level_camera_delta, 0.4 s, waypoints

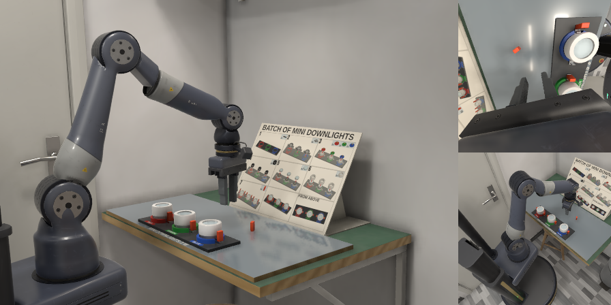R -12 354 1415, -1 100 0, -60 -1 -80, 30. Base. Camera 453, 0 16 99, 100 3 0

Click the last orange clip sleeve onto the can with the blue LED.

R562533487500485499500 B500500500
